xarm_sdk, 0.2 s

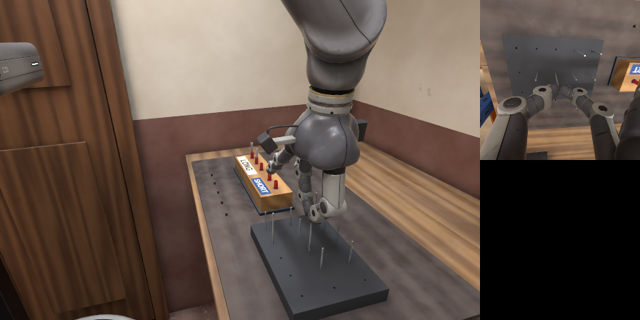R 620 -224 129, 1 12 -99, 2 99 12, 0, tips 0 -13 176, 30 122 160, 0 9 178, -30 121 160. Camera 399 -584 397, 24 89 -40, 96 -27 -3
arm.set_servo_cartesian([619.8, -224.4, 129.4, 173.1, 0.1, 178.6])
arm.set_gripper_position(0)
arm.move_thumb(0.0, -12.9, 175.7)
arm.move_index(30.3, 121.9, 159.6)
arm.move_middle(0.0, 8.9, 177.7)
arm.move_ring(-30.3, 121.5, 159.7)

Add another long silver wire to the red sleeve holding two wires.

arm.set_servo_cartesian([620.2, -213.7, 171.3, 173.0, 0.0, 178.6])
arm.move_thumb(0.0, -6.7, 173.2)
arm.move_index(30.3, 112.9, 166.6)
arm.move_middle(0.0, 0.4, 173.1)
arm.move_ring(-30.3, 113.5, 165.7)
